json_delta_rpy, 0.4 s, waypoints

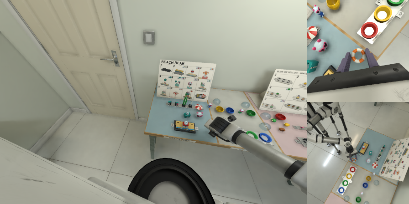R 647 -230 851, 46 -27 -84, -51 -86 0, 43. Base. Head 19 47. Camera 245 26 1423, 65 22 -73, 32 -95 0

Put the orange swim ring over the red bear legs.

{"arm": {"position": {"x": 1.4, "y": 68.8, "z": 41.0}, "rotation": {"roll": 0.3, "pitch": 0.1, "yaw": 15.7}, "grip": 0.30}, "base": {"forward": 0.0, "left": -0.2, "turn_left": 0.0}}
